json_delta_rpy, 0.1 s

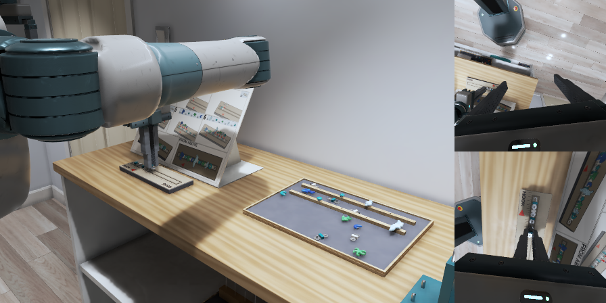R 609 -33 43, 0 0 -100, 91 -42 0, 12. L 503 287 302, 0 0 -100, 0 100 0, 128. Base. Camera -302 -592 456, 88 32 -34, 34 -94 -1

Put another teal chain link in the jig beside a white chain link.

{"right": {"position": {"x": 0.3, "y": -1.0, "z": 0.0}, "grip": 0.00}}
